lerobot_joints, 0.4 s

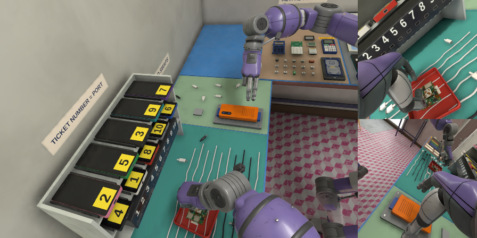R joints 116 64 -74 100 117 -76 -52, 483 -214 137, 0 0 -100, 6 100 0, 96, tips 15 -13 123, 24 106 124, 6 107 126, -10 40 66. L joints 117 57 -89 95 67 -54 32, 619 243 62, 0 0 -100, -98 22 0, 12, tips 18 -28 107, 18 -66 108, 6 -44 74, -10 -40 66. Torso joints 334. Base. Camera 500 504 719, 28 -64 -71, -96 -25 -15
{"right_j1.pos": 115.7, "right_j2.pos": 64.0, "right_j3.pos": -74.4, "right_j4.pos": 100.2, "right_j5.pos": 117.4, "right_j6.pos": -76.1, "right_j7.pos": -52.1, "right_grip.pos": 100, "right_thumb_x.pos": 15.3, "right_thumb_y.pos": -12.8, "right_thumb_z.pos": 122.8, "right_index_x.pos": 23.9, "right_index_y.pos": 105.7, "right_index_z.pos": 124.3, "right_middle_x.pos": 6.0, "right_middle_y.pos": 106.6, "right_middle_z.pos": 125.5, "right_ring_x.pos": -10.2, "right_ring_y.pos": 40.1, "right_ring_z.pos": 65.7, "left_j1.pos": 116.7, "left_j2.pos": 56.5, "left_j3.pos": -88.6, "left_j4.pos": 94.9, "left_j5.pos": 67.5, "left_j6.pos": -53.9, "left_j7.pos": 32.3, "left_grip.pos": 13, "left_thumb_x.pos": 17.6, "left_thumb_y.pos": -27.8, "left_thumb_z.pos": 106.6, "left_index_x.pos": 17.9, "left_index_y.pos": -65.8, "left_index_z.pos": 107.7, "left_middle_x.pos": 6.5, "left_middle_y.pos": -43.7, "left_middle_z.pos": 74.4, "left_ring_x.pos": -10.3, "left_ring_y.pos": -39.9, "left_ring_z.pos": 65.8, "t1.pos": 334.1, "forward.pos": 0.0, "left.pos": 0.0, "turn_left.pos": 0.0}

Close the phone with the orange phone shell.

{"done": true}
